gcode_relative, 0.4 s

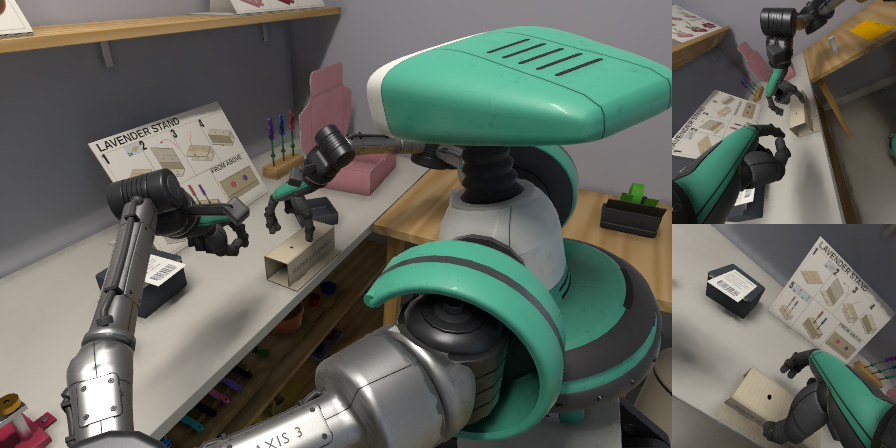R 499 -115 103, -2 1 -100, 100 -4 -2, 72, tips 15 4 124, 24 91 125, 6 90 125, -10 40 66, -22 39 59. L 478 112 162, 3 -10 -99, -30 95 -11, 0, tips 32 -78 94, 28 -110 121, 6 -40 64, -10 -37 59, -22 -37 55. Base. Camera 45 533 556, 41 -77 -49, -89 -47 -2

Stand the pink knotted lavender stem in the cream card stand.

T1 G91 G1 X-1.4 Y-0.2 Z1.2 A0.0 B0.0 C0.0 S71.8
T2 G91 G1 X-0.1 Y0.3 Z0.5
